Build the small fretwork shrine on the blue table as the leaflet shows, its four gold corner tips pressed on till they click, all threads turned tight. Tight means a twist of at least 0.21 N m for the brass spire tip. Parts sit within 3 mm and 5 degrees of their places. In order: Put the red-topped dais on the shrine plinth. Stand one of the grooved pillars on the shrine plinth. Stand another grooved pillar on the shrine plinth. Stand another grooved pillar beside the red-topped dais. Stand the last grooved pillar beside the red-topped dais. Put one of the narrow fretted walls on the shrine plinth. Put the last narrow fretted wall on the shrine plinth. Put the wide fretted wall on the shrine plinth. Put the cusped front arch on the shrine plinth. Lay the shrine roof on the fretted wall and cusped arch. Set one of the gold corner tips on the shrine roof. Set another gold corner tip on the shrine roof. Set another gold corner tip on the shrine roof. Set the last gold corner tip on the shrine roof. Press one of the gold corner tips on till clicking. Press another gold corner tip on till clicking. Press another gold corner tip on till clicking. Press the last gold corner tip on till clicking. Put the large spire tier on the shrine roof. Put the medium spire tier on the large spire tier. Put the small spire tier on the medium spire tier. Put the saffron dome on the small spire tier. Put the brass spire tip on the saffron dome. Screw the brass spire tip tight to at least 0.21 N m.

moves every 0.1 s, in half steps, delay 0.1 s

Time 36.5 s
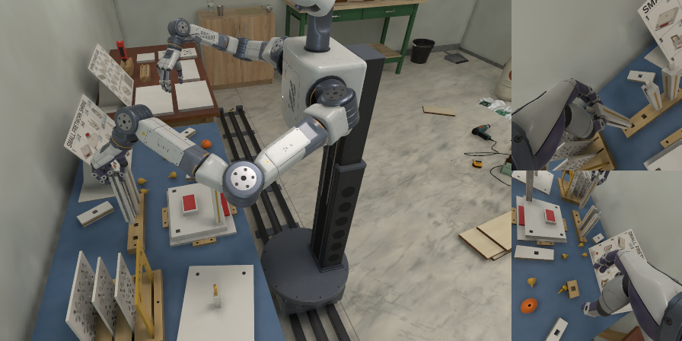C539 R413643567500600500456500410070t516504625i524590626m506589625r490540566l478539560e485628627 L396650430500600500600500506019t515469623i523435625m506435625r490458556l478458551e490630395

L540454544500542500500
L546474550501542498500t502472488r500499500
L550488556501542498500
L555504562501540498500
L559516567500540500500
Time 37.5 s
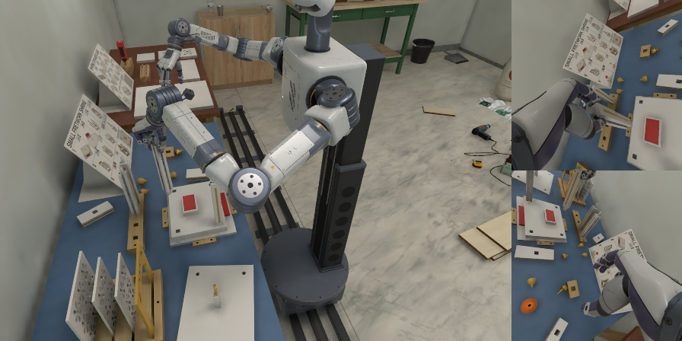C539 R413643567500600500456500410070t516504625i524590626m506589625r490540566l478539560e485628627 L423647460500600499578500438019t515469623i523435625m506435625r490457556l478458550e494634393

L568538577501542498500
L567538575500540500500
L567538575500540500500
L569538575501542498500
L565536574501540498500e491520526
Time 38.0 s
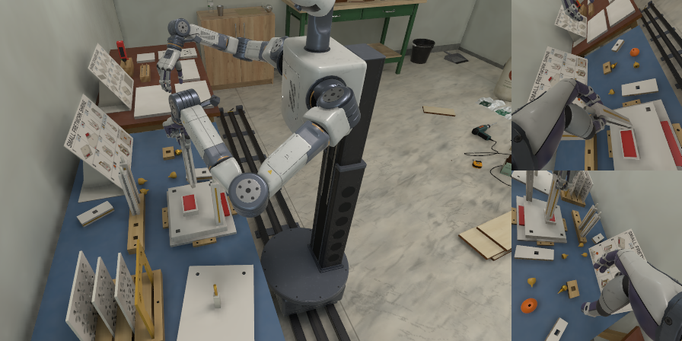C539 R413643567500600500456500410070t516504625i524590626m506589625r490540566l478539560e485628627 L440656479500600499551499414019t515469623i523435625m506435625r490457556l478458550e493641397

L553528561503532499500
L540520544502524501500
L524512523500514500500
hold
hold
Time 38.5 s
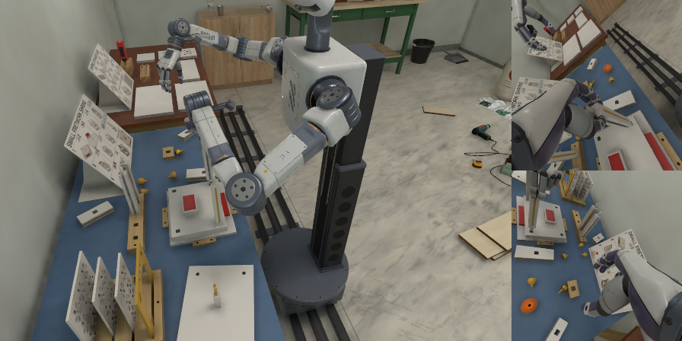C539 R413643567500600500456500410070t516504625i524590626m506589625r490540566l478539560e485628627 L452663493500600499528499404019t515469623i523435625m506435625r490457556l478458550e492645402

hold
L497504501t501472488i499515495
L497508503
hold
L499502502
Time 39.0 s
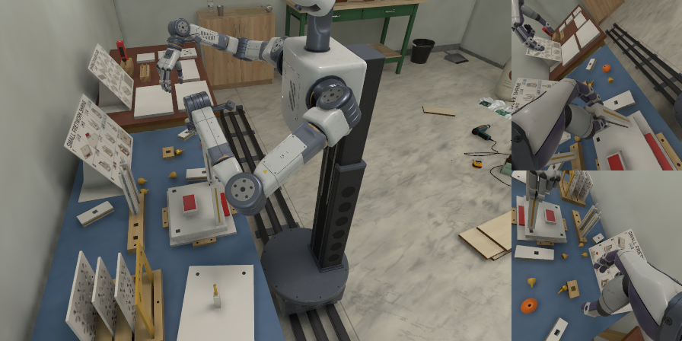C539 R413643567500600500456500410070t516504625i524590626m506589625r490540566l478539560e485628627 L452664493500600499528499404019t514469623i524435625m506434625r490457556l478458550e492646403

L499504502
L500510500
L500516500
L500520500
L500526500
